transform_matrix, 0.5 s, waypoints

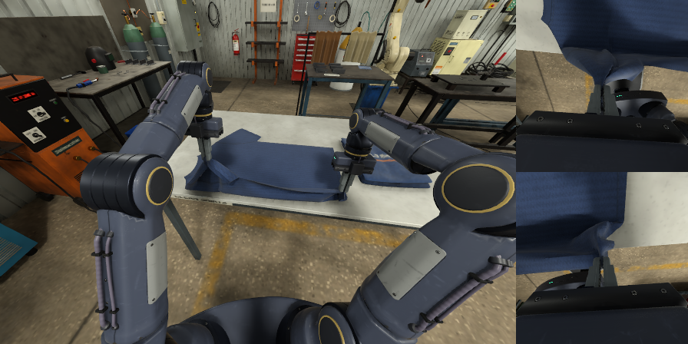R 414 -339 902, -21 6 -98, -25 -97 0, 4. L 510 110 1000, -19 5 -98, -25 -97 0, 4. Base. Camera 55 -10 1339, 73 -7 -68, -10 -99 0
right matrix: 0.944 -0.250 -0.214 0.414 -0.243 -0.968 0.056 -0.339 -0.221 -0.001 -0.975 0.902; gripper: 0.004
left matrix: 0.948 -0.254 -0.193 0.510 -0.250 -0.967 0.049 0.110 -0.200 0.002 -0.980 1.000; gripper: 0.004
base: 0.000 0.000 0.000

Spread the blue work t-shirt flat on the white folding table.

right matrix: 0.941 -0.248 -0.228 0.417 -0.242 -0.969 0.058 -0.339 -0.235 0.000 -0.972 0.901; gripper: 0.006
left matrix: 0.948 -0.254 -0.190 0.511 -0.249 -0.967 0.047 0.111 -0.196 0.002 -0.981 1.000; gripper: 0.000
